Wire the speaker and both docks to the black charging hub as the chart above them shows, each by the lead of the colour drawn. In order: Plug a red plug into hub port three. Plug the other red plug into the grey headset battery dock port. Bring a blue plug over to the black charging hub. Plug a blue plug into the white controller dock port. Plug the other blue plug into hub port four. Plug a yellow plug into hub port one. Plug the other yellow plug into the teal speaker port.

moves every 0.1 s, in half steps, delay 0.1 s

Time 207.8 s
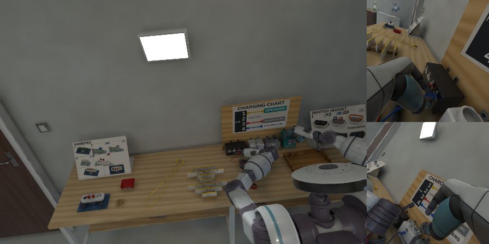C535 R644783573452576543443435551009t521538653i524579655m509555593e755764448 L579833604490563577599506509001t521455653i525424655m509444578e538798481

hold
hold
Lt501489496i501512496
Lt499500500i500501500
L500502500t500501500i500499500
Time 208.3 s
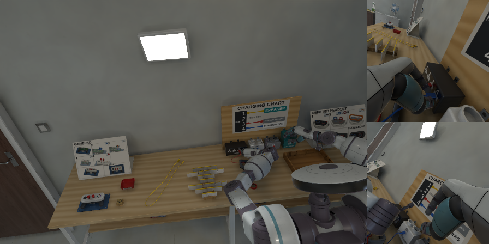C535 R644783573452576543443435551009t521538653i524579655m509555593e755764448 L579833604490563577599506508002t522456653i525424655m509444578e538798481

hold
Lt500500499i500499500
Lt500501500
Lt500505500i500496500m500500501
Lt500509500i499494499m500501506
Lt500506500i498496499m500500507
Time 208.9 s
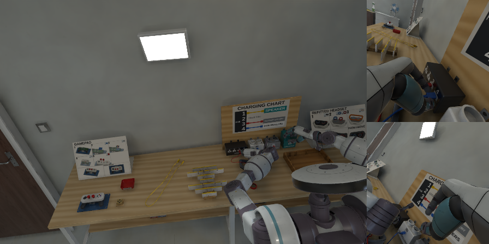C535 R644783573452576543443435551009t521538653i524579655m509555593e755764448 L579834604490563577599506508006t521459654i525421656m509444578e538798481

Lm500500507
Lm500500507
Lm500501503
L499496496t500499500m500500503
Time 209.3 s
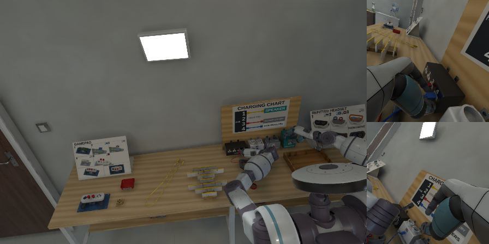C535 R644783573452576543443435551009t521538653i524579655m509555593e755764448 L580834604490563577599506508013t521465654i523418655m509444587e538798481

L498490492m500500503
R488502502497500497500 L501478485
R470504511494500493500 L501466475i500501500e476492501
R443506520489500488500 L499452465i500502500m500501502
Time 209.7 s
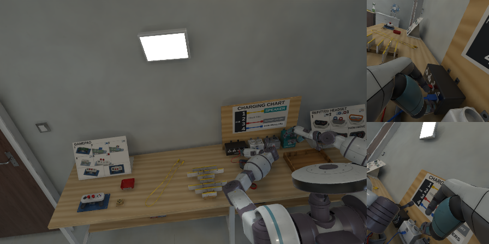C535 R644783573453577543443436552009t521538653i524579655m509555593e755764449 L579831602490563577599506508013t521464654i523417655m509445591e536798480

R420512527482500481500 L494444460500502498500
R407514532479502476500 L482448461496508491500i500502500
R403514535479502476500e424476594 L462456465492514483500e412498480
R403512535481500476500e415474592 L444462469490520480500e396496471
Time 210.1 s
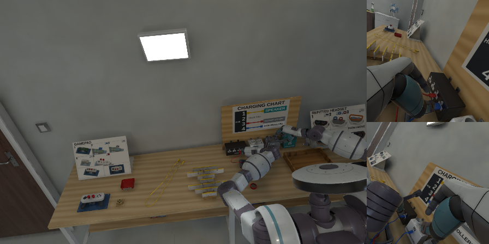C535 R628786578462587533436450558009t521538653i524579655m509555593e744760464 L578820594494564577600503506011t521464654i523419655m509446593e526797479

R403512533481500476500e404476590 L439464472489524476500e392498462
R402514531481502476500e396476587 L439466472488526474500e395498457
R403516533481502476500e389472583 L439468472488526474500e398496452
R403516533481500476500e379470577 L437468472488526474500e404492451
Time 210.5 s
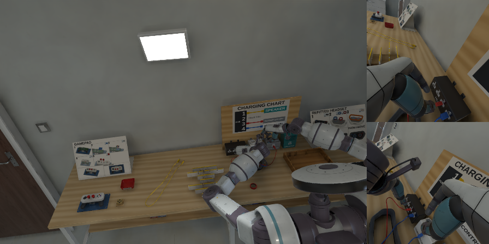C535 R608790584478596519429471564009t521538653i524579655m509555593e724755483 L567812587516569571599487490011t521464654i523420655m509446593e504797471

R403514533481500476500e370470570 L437466474488524474500e407490448
R412516529481500479500e377474557 L437468472488526474500e413488447
R431512523486500484500 L437468472490526473500e417486446
R458506513494500489500 L437466474490526471500e423484445
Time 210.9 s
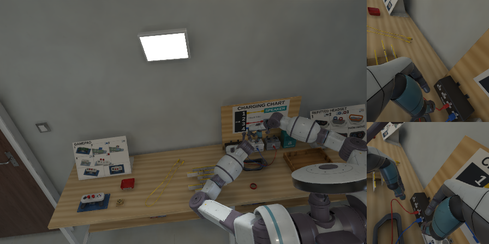C535 R588794590495600503426494567009t521538653i524579655m509555593e697749497 L556806581541568560591468474011t521464654i523420655m509446593e485795461

L441468474488526472500e432482447
R500498500 L441466474488526474500e436480450
R504500501500500500500 L441470472488526474500e443482451
L437470474488526474500e449482453
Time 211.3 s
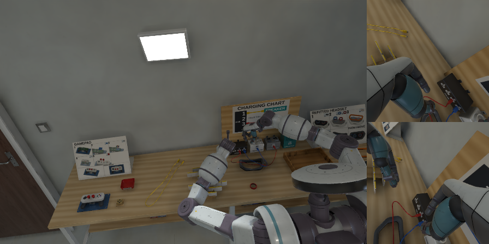C535 R583794592500600501426499567009t521538653i524579655m509555593e689747500 L544798574564562546577449462011t521464654i523420655m509446593e470791450

L436468477490524473500e456482458
L438470476490524471500
L440472476488526472500
R500500500 L446472479491524475500
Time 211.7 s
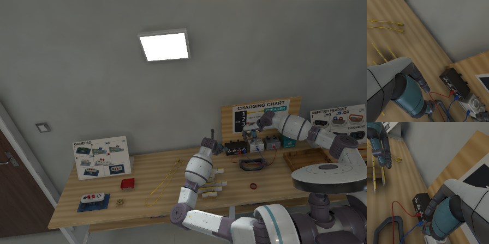C535 R583794592500600500426500567009t521538653i524579655m509555593e689747500 L532792568581551528558433454011t521464654i523420655m509446593e461788441

L458478484494518481500
L473488489496512489500
L489494496
hold
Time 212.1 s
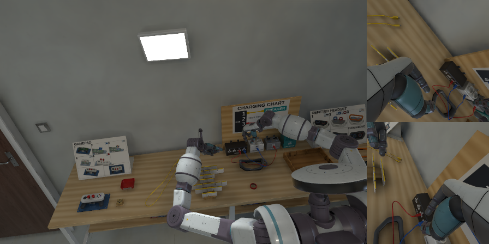C535 R583794592500600500426500567009t521538653i524579655m509555593e688747500 L523787563590540514542424451011t521464654i523420655m509446593e458786437

hold
hold
hold
B501503501
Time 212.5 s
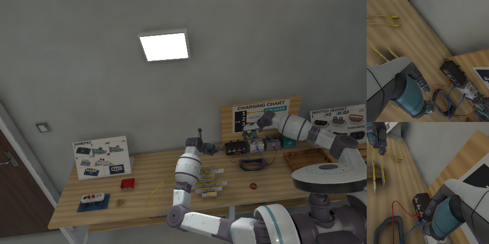C535 R583794592500600500426500567009t521538653i524579655m509555593e688747500 L523786563591540513541423451011t521464654i523420655m509446593e458786438

B502507501
B502510502
B503513502
B504516503
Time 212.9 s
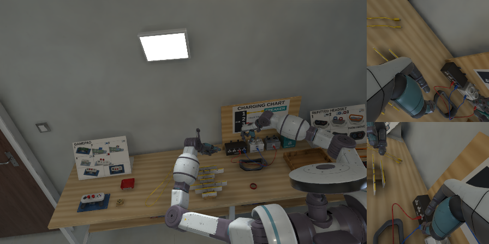C535 R579794592500600500425500567009t521538653i524579655m509555593e686747501 L519786564590540514542423451011t521464654i523420655m509446593e456786438

B505520504
B506522505
B506525505
L498502500 B507528505
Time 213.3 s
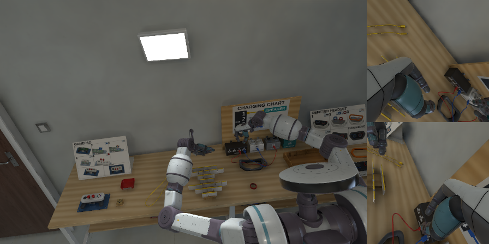C535 R568794593500600500425500566009t521538653i524579655m509555593e676747503 L508786564590540515542424451011t521464654i523420655m509446593e447786437

B507530505
B508532506
B508534507
B509535507
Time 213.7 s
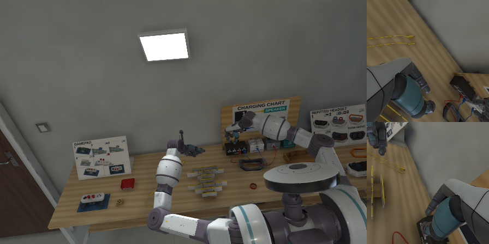C535 R550794595500600500423500564009t521538653i524579655m509555593e660747507 L491786564590540517543424452011t521464654i523420655m509446593e432786437

B509537507
B509538508
B509539508
B510539508
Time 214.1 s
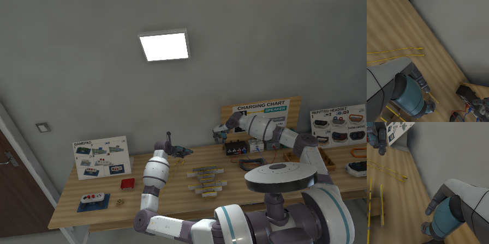C535 R528794596500600500422500563009t521538653i524579655m509555593e641747511 L470786565590540519544423453011t521464654i523420655m509446593e415786436

B510540507
B510539507
B509539507
B509539508
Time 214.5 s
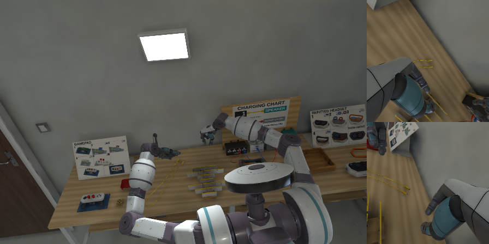C535 R506794598500600500421500561009t521538653i524579655m509555593e620747514 L448786564589540521545423454011t521464654i523420655m509446593e396786434

B509538508
B509536507
B509535507
B508533506
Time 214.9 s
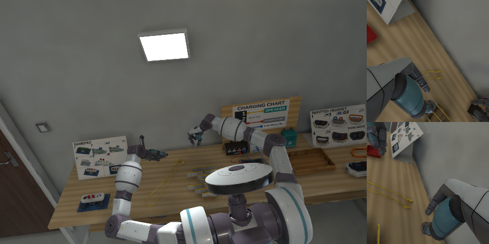C535 R484794598500600500419500559009t521538653i524579655m509555593e600747517 L427786563589540523546423455011t521464654i523420655m509446593e378786432

R502500500 B508531506
B507529506
B507527506
B506524505
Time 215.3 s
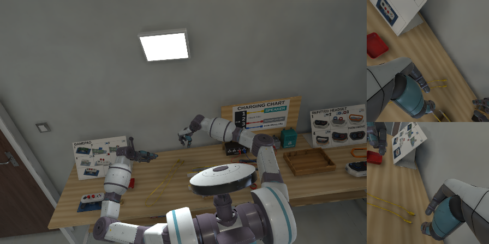C535 R466794598500600500418500558009t521538653i524579655m509555593e584747519 L410786562588540524547423456011t521464654i523420655m509446593e362786430

B505521504
B504518503
B504515503
B503512502
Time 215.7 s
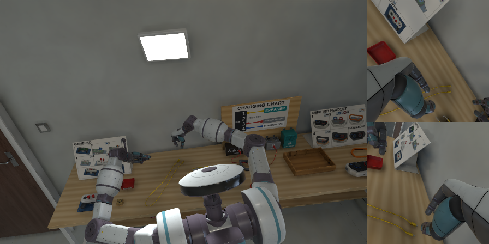C535 R454794598500600500417500556009t521538653i524579655m509555593e570747521 L398786561588540525547423456011t521464654i523420655m509446593e350786428

B502508502
B501505501
hold
hold
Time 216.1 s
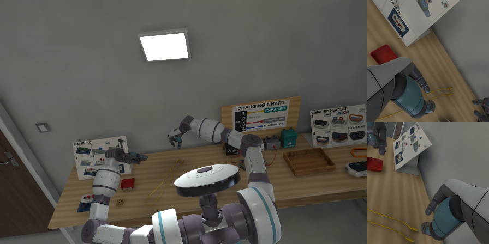C535 R450794597500600500417500556009t521538653i524579655m509555593e567747521 L395786561588540526547423457011t521464654i523420655m509446593e348786428

hold
hold
hold
R498504500
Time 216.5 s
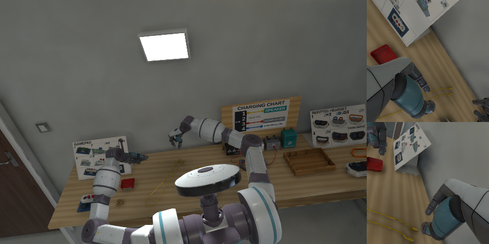C535 R451794597500600500417500556009t521538653i524579655m509555593e567747521 L395786561588540526548423457011t521464654i523420655m509446593e348786428

R499518504 L501500496t500504500i500497500
R500536508 L502502491t500505500i499495500
R497560513 L502502489500498500500
R495576517 L500502490
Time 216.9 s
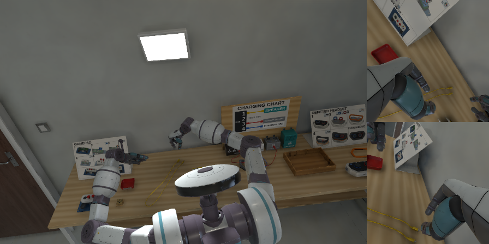C535 R450800599500600500417500556009t521538653i524579655m509555593e567750521 L395786560588540526548423457016t521468654i523416655m509446593e347786427

R494584520e479536498 Li500499500
R496582519 L500502498
R495566517
R496548511500500500500
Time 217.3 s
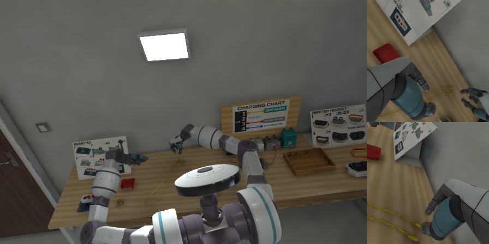C535 R449819603500600500417500556009t521538653i524579655m509555593e561760520 L395787559588540526548423457018t521469653i523415655m509446593e347786425

R499522504
hold
R500498500
hold
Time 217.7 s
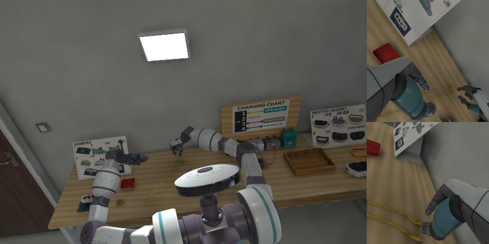C535 R449822604500600500417500556009t521538653i524579655m509555593e560761520 L395787559588540526548423457018t521469653i523415655m509446593e347786425

R500502502t500499500
R500518510500496500500
R498536519500492500500
R497556525500490500500
R498564527500488500500
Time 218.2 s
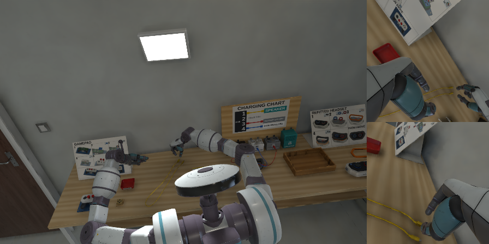C535 R449825606500600500416500554009t521537653i524579655m509555593e557763520 L395787559588540526548423457018t521469653i523415655m509446593e347786425

R498554519e466522495
R500532508502496500500e485510497
R500512502e496504499
hold
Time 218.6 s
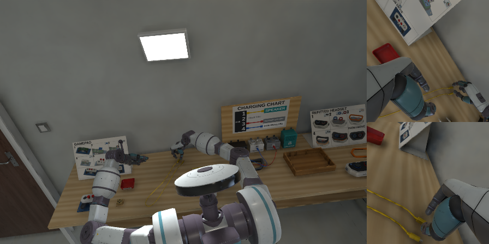C535 R449836610500600500412500548009t521537653i524579655m509555593e550768519 L395787559588540526548423457018t521469653i523415655m509446593e347786425

hold
hold
hold
R500502500500502500500
R502504500500504500500
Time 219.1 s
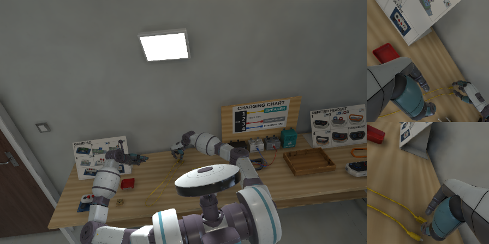C535 R449837610500600500412500548009t521537653i524579655m509555593e550769519 L395787559588540526548423457018t521469653i523415655m509446593e347786425

R502506500
R502506502500502502500
R500508500
R500510500500502500500
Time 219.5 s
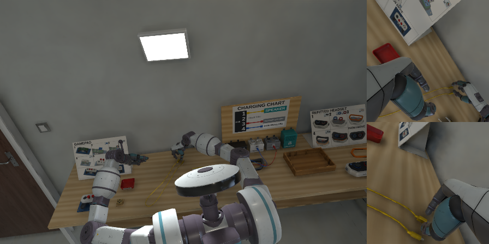C535 R449838610500600500414500550009t521537653i524579655m509555593e551770518 L395787559588540526548423457018t521469653i523415655m509446593e347786425

R500510500
R500510500
R500510500
R500510500
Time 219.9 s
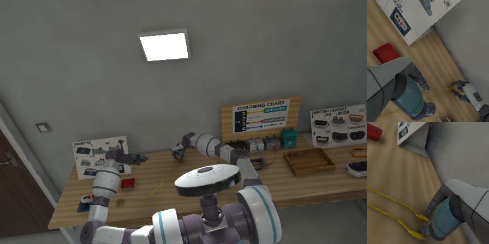C535 R449840610500600500414500551009t521537653i524579655m509555593e550770518 L395787559588540526548423457018t521469653i523415655m509446593e347786425

R500508500
R500508498
R500500500
hold
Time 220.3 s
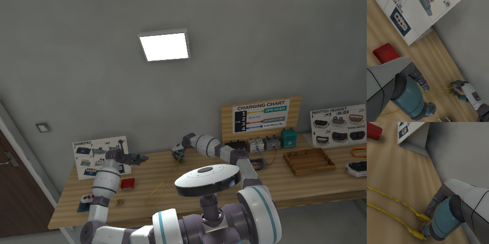C535 R449841610500600500414500551009t521537653i523579655m509555593e550771518 L395787559588540526548423457018t521469653i523415655m509446593e347786425

hold
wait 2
Ri499501499
Rt500502500i500497500
Rt500504500i500495500
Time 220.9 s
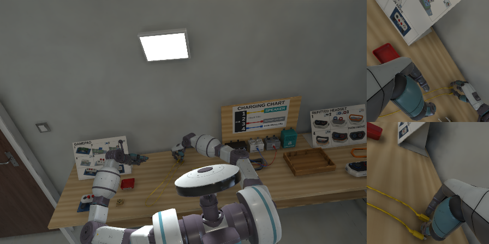C535 R449841610500600500414500551009t521537653i523579655m509555593e550771518 L395787559588540526548423457018t521469653i523415655m509446593e347786425

Rt500504500i500496500
Rt500504500i501494500
Rt500504500i501495500
Ri501495500
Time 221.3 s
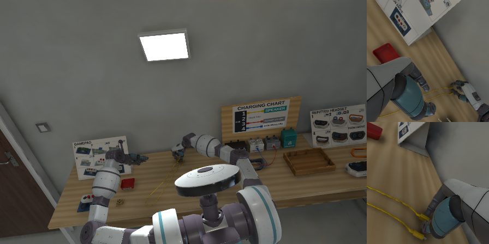C535 R449841610500600500414500551002t521541653i524573655m509555593e550771518 L395787559588540526548423457018t521469653i523415655m509446593e347786425

Rt500504500i501494500
Rt500499500i500499500
Rt501504499i501495498m500500499
Rt501509497i501490496m500499496
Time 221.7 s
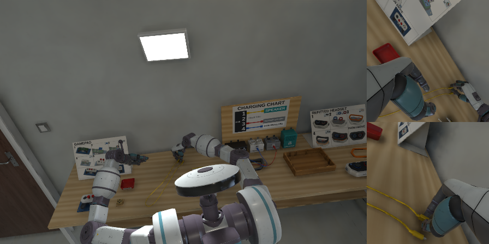C535 R449841610500600500414500551000t521542653i525570656m509555593e550771518 L395787559588540526548423457018t521469653i523415655m509446593e347786425

Rt502514496i502487495
Rm500500496
Rt502513496m500500496
Ri502487496m500500496
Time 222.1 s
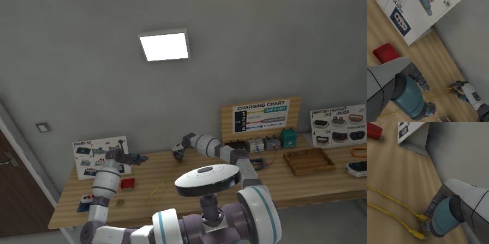C535 R449841610500600500414500551000t521544653i525568655m509554588e550771518 L395787559588540526548423457018t521469653i523415655m509446593e347786425

Rm500500496
Rm500500496
hold
R502498500i502487495m500500496 L507504503t500502500i500498500
